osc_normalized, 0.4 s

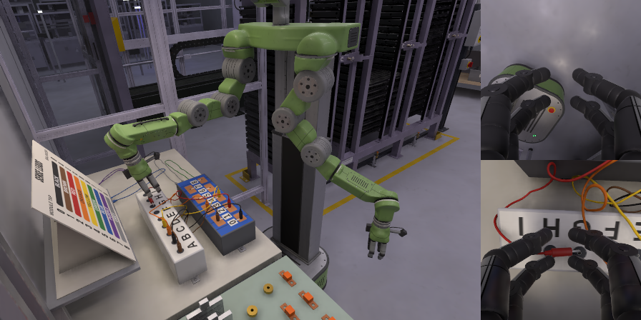R 603 -145 969, -24 1 -97, 8 100 -1, 16, tips 19 -16 147, 18 16 146, -18 16 146, -18 -16 147. L 4 490 669, 0 1 -100, 89 47 0, 24, tips 18 20 146, 18 -20 147, -18 -20 147, -18 20 147. Base. Camera 917 777 1586, -56 -67 -49, -75 66 -6

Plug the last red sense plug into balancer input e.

[0.014, -0.009, 0.007, 0.044, 0.096, -0.779, 0.74, 0.000, 0.000, 0.000, 0.000, 0.000, 0.000, 0.000, 0.000, 0.000, 0.000, 0.000, 0.000, 0.000, 0.000, 0.000, 0.000, 0.000, 0.000, 0.63, 0.000, 0.000, 0.000, 0.000, 0.000, 0.000, 0.000, 0.000, 0.000, 0.000, 0.000, 0.000, 0.000, 0.000, 0.000]
